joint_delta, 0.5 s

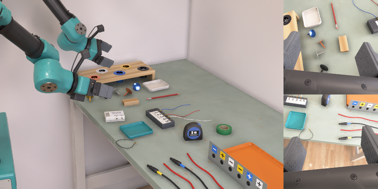R joints -11 -4 146 21 -25 125, 443 -254 297, 88 18 -43, 32 -91 28, 94. L joints -10 21 126 34 -34 116, 597 238 229, 88 1 -47, -17 -93 -32, 94. Camera 128 -1616 929, 29 86 -42, 95 -31 2

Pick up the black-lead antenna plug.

R517498476501583465447 L482514498435565418450
